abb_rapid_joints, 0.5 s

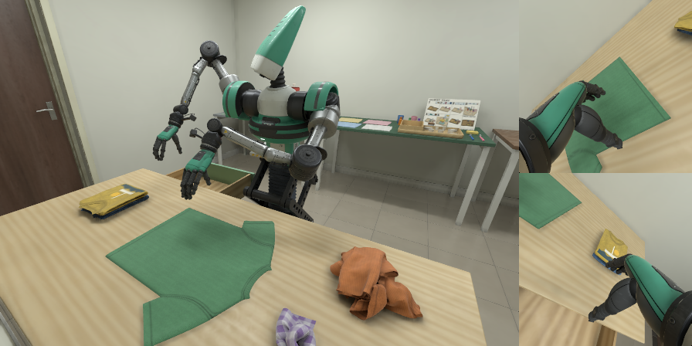R joints 22 144 -55 139 -45 0 163, 318 -424 934, 0 0 -100, 100 0 0, 96, tips 15 -10 124, 21 105 124, 4 106 125, -13 105 122, -28 103 103. L joints 65 10 -67 101 23 -100 70, 486 -75 916, 0 0 -100, -100 0 0, 96, tips 15 10 124, 21 -104 125, 4 -106 125, -12 -105 122, -28 -103 103. Torso joints 244. Base. Camera 1004 519 1286, -78 -50 -38, -54 84 -1
T_ROB_R: MoveAbsJ [22.2,144.3,-55.0,138.6,-44.8,0.4,162.6], vmax, fine, tool0;
T_ROB_R: g_MoveTo 96.0;
T_ROB_R: Set_thumb [15.1,-9.8,123.7];
T_ROB_R: Set_index [21.1,105.0,124.5];
T_ROB_R: Set_middle [3.9,105.9,125.3];
T_ROB_R: Set_ring [-12.5,105.2,121.7];
T_ROB_R: Set_little [-28.1,103.0,102.7];
T_ROB_L: MoveAbsJ [64.6,9.9,-67.3,101.2,22.9,-99.6,69.6], vmax, fine, tool0;
T_ROB_L: g_MoveTo 96.0;
T_ROB_L: Set_thumb [15.2,9.8,123.7];
T_ROB_L: Set_index [21.0,-103.6,124.7];
T_ROB_L: Set_middle [4.0,-105.8,125.3];
T_ROB_L: Set_ring [-12.5,-105.1,121.6];
T_ROB_L: Set_little [-28.0,-103.0,102.7];
Set_torso [243.7];
Set_base [0.0,0.0,0.0];

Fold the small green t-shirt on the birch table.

T_ROB_R: MoveAbsJ [5.8,146.6,-40.5,141.5,-22.0,-11.4,151.2], vmax, fine, tool0;
T_ROB_R: g_MoveTo 87.1;
T_ROB_R: Set_thumb [15.0,-4.8,124.2];
T_ROB_R: Set_index [21.0,99.7,125.2];
T_ROB_R: Set_middle [4.0,99.6,125.3];
T_ROB_R: Set_ring [-12.5,99.4,121.7];
T_ROB_R: Set_little [-28.0,100.0,105.1];
T_ROB_L: MoveAbsJ [60.7,17.6,-67.0,109.9,22.4,-99.5,70.2], vmax, fine, tool0;
T_ROB_L: g_MoveTo 87.5;
T_ROB_L: Set_thumb [15.2,4.2,124.3];
T_ROB_L: Set_index [21.0,-98.1,125.0];
T_ROB_L: Set_middle [4.0,-99.5,125.3];
T_ROB_L: Set_ring [-12.5,-99.3,121.6];
T_ROB_L: Set_little [-28.0,-100.0,105.1];
Set_base [0.1,0.3,0.0];
